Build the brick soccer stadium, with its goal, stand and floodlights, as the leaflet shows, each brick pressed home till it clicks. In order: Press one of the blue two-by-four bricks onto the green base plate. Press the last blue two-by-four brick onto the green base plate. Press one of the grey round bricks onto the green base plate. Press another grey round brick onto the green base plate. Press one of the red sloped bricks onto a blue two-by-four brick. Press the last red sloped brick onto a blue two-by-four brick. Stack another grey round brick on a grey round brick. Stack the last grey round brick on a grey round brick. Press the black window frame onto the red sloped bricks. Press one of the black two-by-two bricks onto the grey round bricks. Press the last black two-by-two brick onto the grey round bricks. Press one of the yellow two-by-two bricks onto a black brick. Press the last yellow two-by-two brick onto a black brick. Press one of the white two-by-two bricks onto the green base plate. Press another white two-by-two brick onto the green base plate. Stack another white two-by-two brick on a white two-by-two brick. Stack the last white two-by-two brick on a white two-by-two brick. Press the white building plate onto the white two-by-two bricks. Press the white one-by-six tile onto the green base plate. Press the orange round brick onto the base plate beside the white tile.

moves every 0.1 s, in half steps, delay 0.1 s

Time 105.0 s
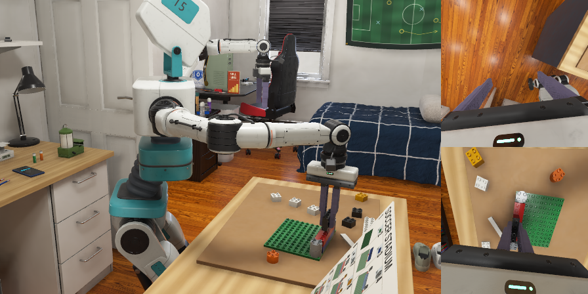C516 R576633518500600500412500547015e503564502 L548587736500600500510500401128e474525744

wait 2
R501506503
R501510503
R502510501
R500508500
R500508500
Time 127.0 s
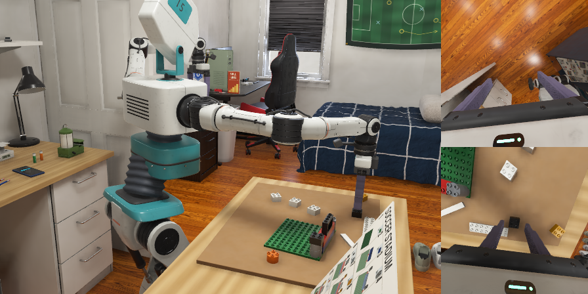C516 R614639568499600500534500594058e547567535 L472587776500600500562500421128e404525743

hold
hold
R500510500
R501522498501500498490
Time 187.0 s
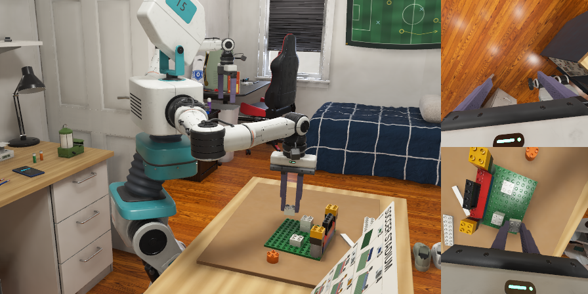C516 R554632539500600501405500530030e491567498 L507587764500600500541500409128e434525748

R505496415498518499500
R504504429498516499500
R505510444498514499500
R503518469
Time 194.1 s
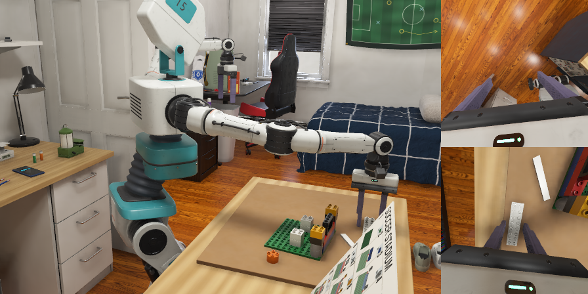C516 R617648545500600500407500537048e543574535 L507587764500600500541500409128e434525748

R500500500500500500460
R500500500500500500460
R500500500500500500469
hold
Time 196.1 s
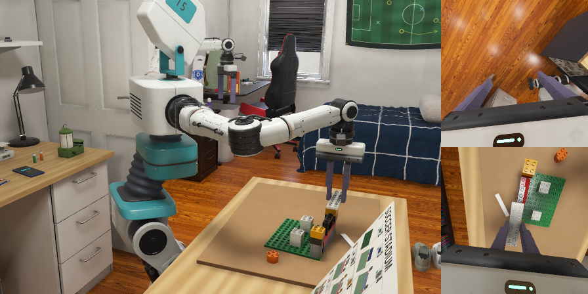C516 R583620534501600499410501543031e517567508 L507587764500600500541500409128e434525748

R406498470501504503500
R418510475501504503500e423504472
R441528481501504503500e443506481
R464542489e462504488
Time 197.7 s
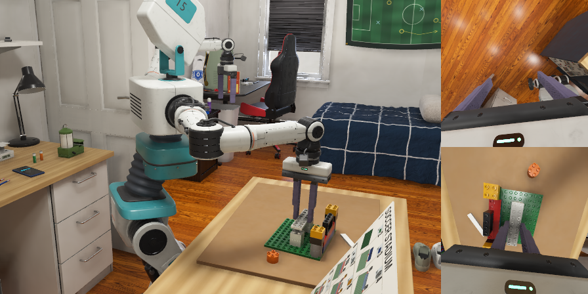C516 R561633527500600500411500546031e492566498 L507587764500600500541500409128e434525748

R500510500
R500508500
R500508500
R500506500
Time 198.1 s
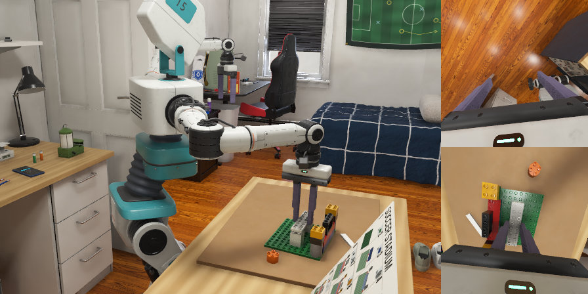C516 R561635527500600500411500546031e492566498 L507587764500600500541500409128e434525748

R500506500
R500506500
R500506500
hold
hold
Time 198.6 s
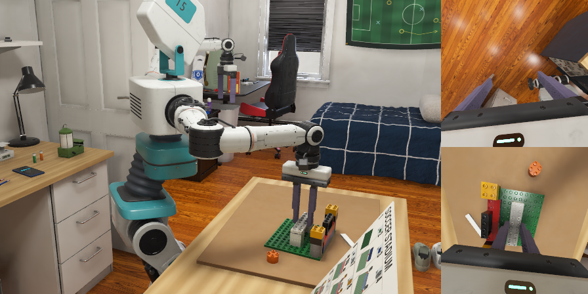C516 R561636527500600500411500546031e492566498 L507587764500600500541500409128e434525748

R500510500
R500514500
R500518500
R500522500
R500526500
R500526500
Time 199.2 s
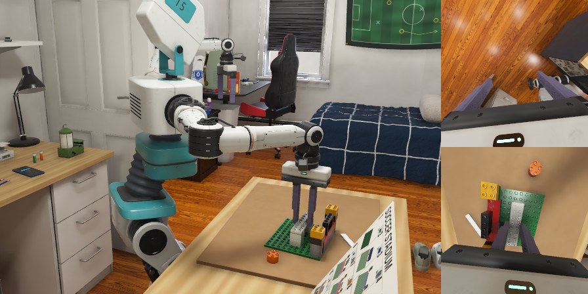C516 R561636527500600500411500546031e492566498 L507587765500600500541500409128e434525749

R500526500
hold
hold
R500512500
R500502500500500500511
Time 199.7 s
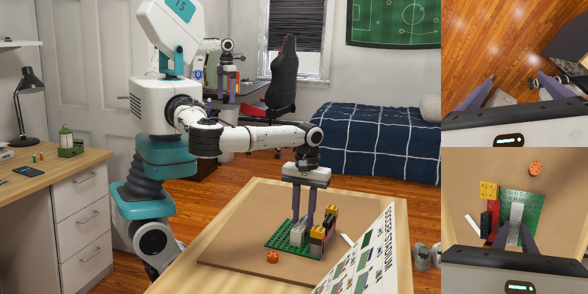C516 R561637527500600500411500546031e492566498 L507588765500600500541500409128e434525749

R500500500
hold
hold
R500498500
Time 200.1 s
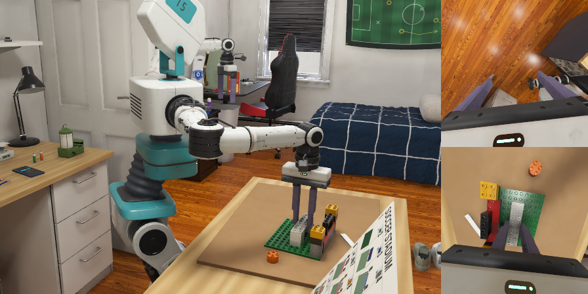C516 R561637527500600500411500546031e492566498 L507587764500600500541500409128e434525748

hold
hold
hold
R500476500
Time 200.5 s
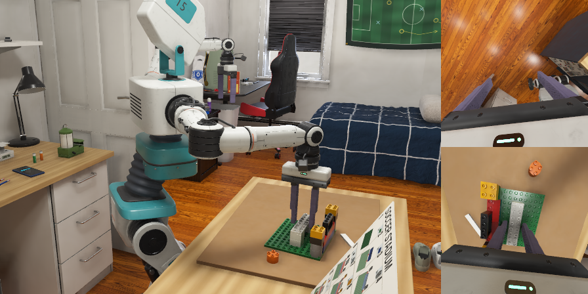C516 R561636527500600500411500546042e491566498 L507587764500600500541500409128e434525748

R503452499500498500500
R516440497500486500500
R536440494499474502500
R561450490499466502500
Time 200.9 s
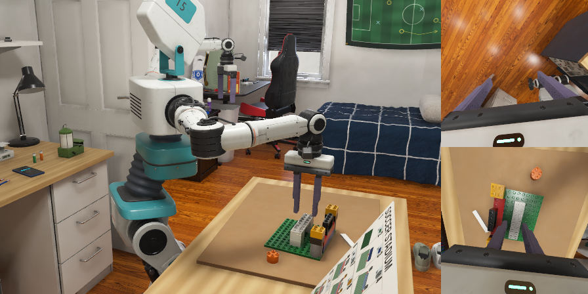C516 R563626526500600500408500540042e493566498 L507587764500600500541500409128e434525748

R584464486500460500500
R593478483500458500500
R595490483500460500500
R585508484498464499500
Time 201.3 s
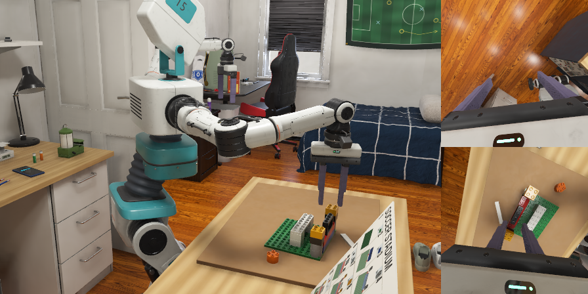C516 R579619524499600501401499515042e508566503 L507587764500600500541500409128e434525748

R569528487497468497500
R544542490499472497500
R524552494499478497500
R510562495499488497500
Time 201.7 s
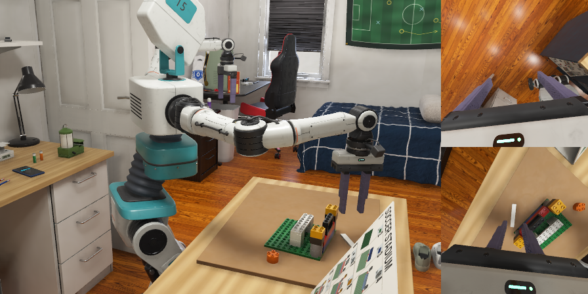C516 R594625521499600501401499488042e520567510 L507587764500600500541500409128e434525749

R503570499
R501564498
R500552500
R500532500
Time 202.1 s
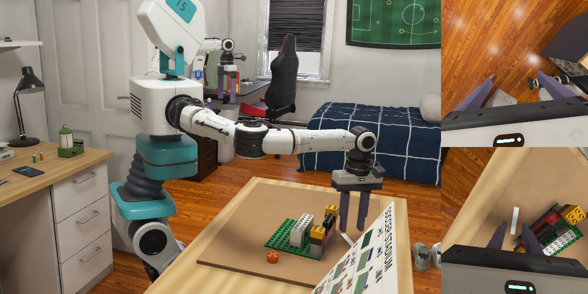C516 R594639521500600500401500485042e520569510 L507587764500600500541500409128e434525749

R500516500
hold
hold
hold
R500512500
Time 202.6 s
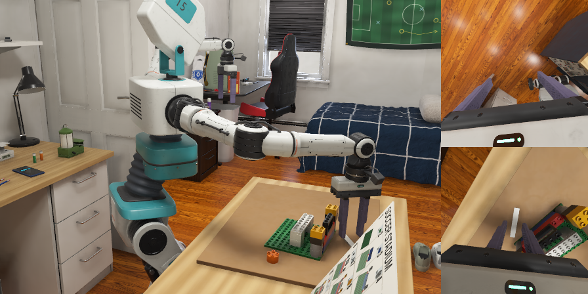C516 R595642521500600500401500485042e520570510 L507587764500600500541500409128e434525748

R500522500500500500490
R499522502e504498499
R499514502e503494499
R500508500
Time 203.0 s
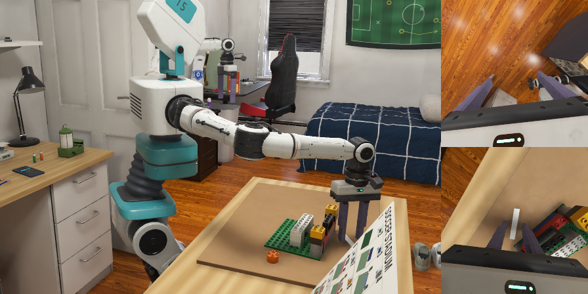C516 R594646521500600500401500485042e520570510 L507587764500600500541500409128e434525748

R500506500
R500504500
R500502500
hold
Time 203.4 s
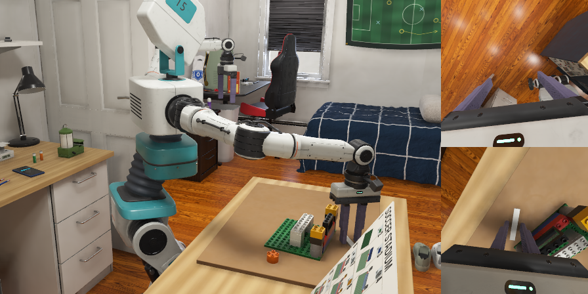C516 R595647521500600500401500485032e521570511 L507587764500600500541500409128e434525748

R500500500500500500468
hold
hold
hold
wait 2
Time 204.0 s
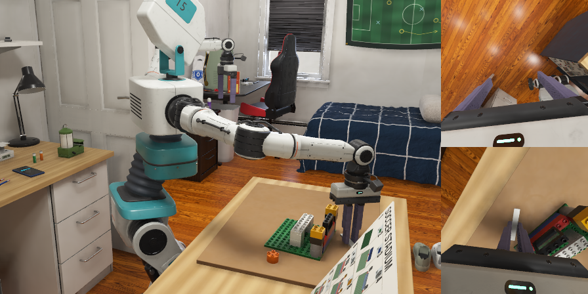C516 R594647521500600500401500485015e521570511 L507587764500600500541500409128e434525748

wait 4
R500476500
R500450500
R500434500
R498430499499502502500
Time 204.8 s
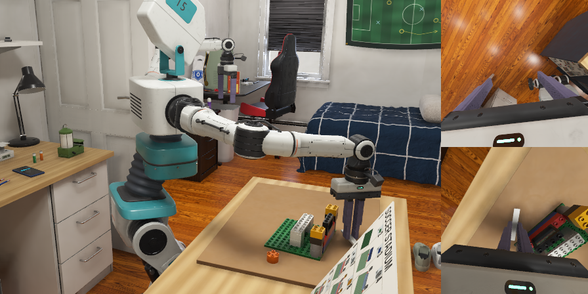C516 R595642521500600500401500485014e520569510 L507587764500600500541500409128e434525749

R494426500499512502500
R483428505500520500500
R455436512500528500500
R428450517499532502500
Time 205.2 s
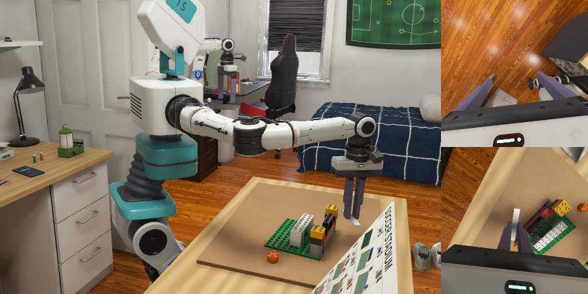C516 R593626521500600500400500493014e519567509 L507587764500600500541500409128e434525749

R409474522499532502500
R399498525502532501500
R399510525502534501500
R401516526503532503500e427504473
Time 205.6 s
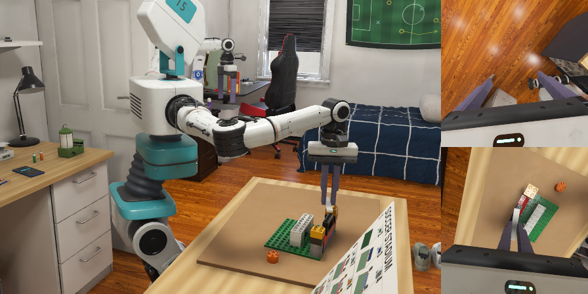C516 R575619526501600499401502517014e504566502 L507587764500600500541500409128e434525749

R413524524503528503500e434504483
R427532520503526503500e442504485
R448540513501522503500
R469546508502518501500
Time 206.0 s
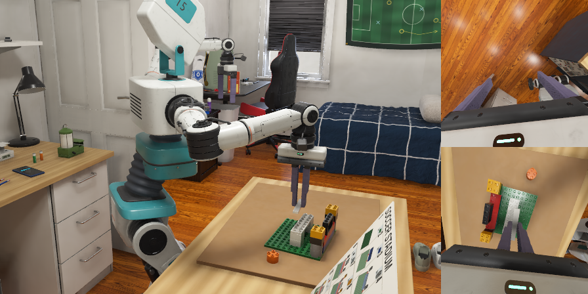C516 R556624530500600500408501538014e489567497 L507587764500600500541500409128e434525748

R486554503
R495556502500504500500
R500552500
R502542501
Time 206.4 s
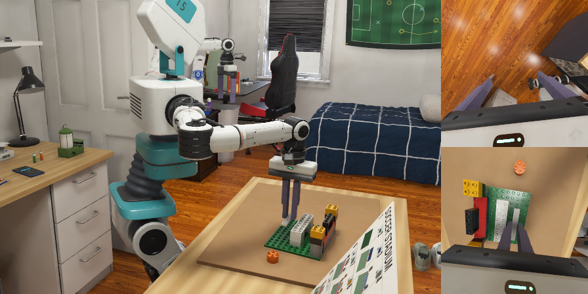C516 R552635532500600500411500546014e485566497 L507587764500600500541500409128e434525749

R500526500
R500512500
hold
hold
